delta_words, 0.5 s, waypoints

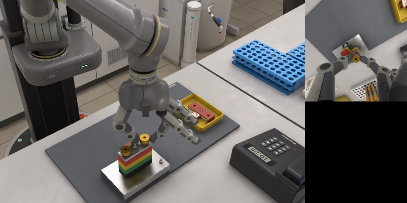R -10 638 623, 1 100 0, 100 -1 7, 22, tips 0 -24 176, 30 124 157, 0 22 179, -30 120 161. Base. Camera 769, 1 65 76, 100 -2 0

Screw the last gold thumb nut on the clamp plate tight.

R right 0 cw 37 close 19t500513495i500487510m500479491r500491507
